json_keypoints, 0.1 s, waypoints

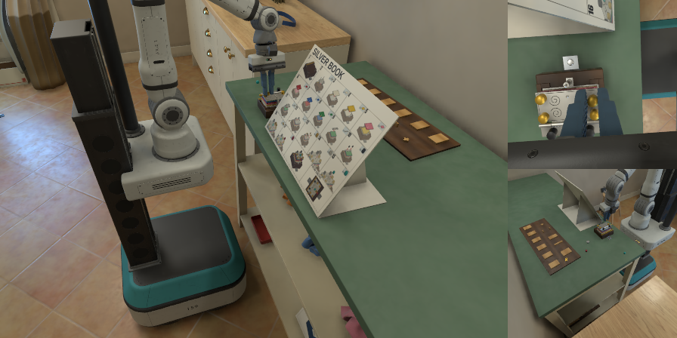R 389 -22 941, 0 -21 -98, -100 0 0, 11. Base. Camera 12 -1033 1506, 23 73 -64, 95 -31 -1
{"arm": {"points": [389.3, 3.3, 1058.1, 404.7, -22.3, 940.9, 373.7, -22.2, 940.9]}, "base": [0.0, 0.0, 0.000]}

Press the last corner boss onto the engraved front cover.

{"arm": {"points": [388.8, 3.7, 1048.2, 398.7, -22.7, 931.1, 378.7, -22.6, 931.1]}, "base": [0.3, 0.0, 0.000]}
